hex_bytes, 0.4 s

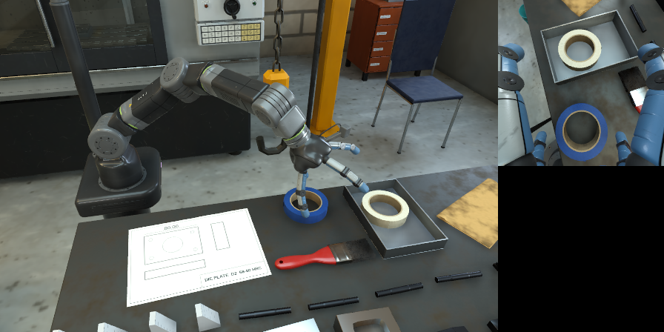R 203 540 652, 60 80 -7, -64 43 -64, 150, tips 0 -103 136, 103 0 136, 0 103 135, -103 0 135. Camera 1608, 0 60 80, 100 0 0

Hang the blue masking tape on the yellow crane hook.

76489F92080080080000F800800800800800800800800800800800800
